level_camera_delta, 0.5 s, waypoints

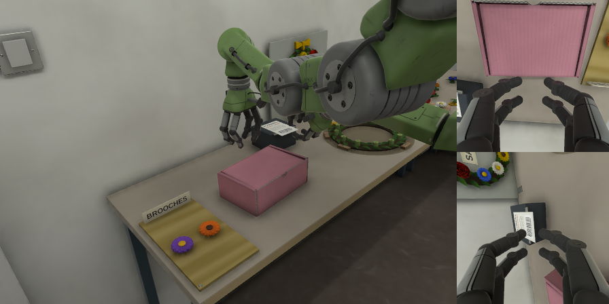R 187 411 960, -39 59 71, 28 81 -52, 20, tips 18 -18 147, 18 18 147, -18 18 147, -18 -17 147. L 8 385 844, 0 100 0, -74 0 -68, 35, tips 18 25 146, 18 -26 147, -18 -25 146, -18 25 147. Base. Camera 516, -4 45 89, 100 8 0

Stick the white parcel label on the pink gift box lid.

R500536521500503500498t500501500i500500500m500499500r500500500 L500500500500500500499t500500500i500500500m500500500r500500500 B500500500
